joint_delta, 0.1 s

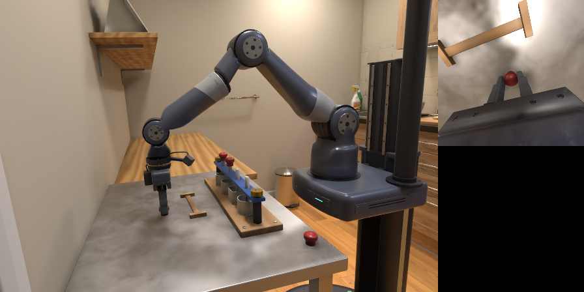R joints 2 57 65 0 58 -2, 618 -20 22, 0 0 -100, 1 100 0, 29. Torso joints 529. Base. Camera 644 725 342, -26 -95 -20, -96 27 -6

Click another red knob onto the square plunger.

R500496502500503500471 B500500500
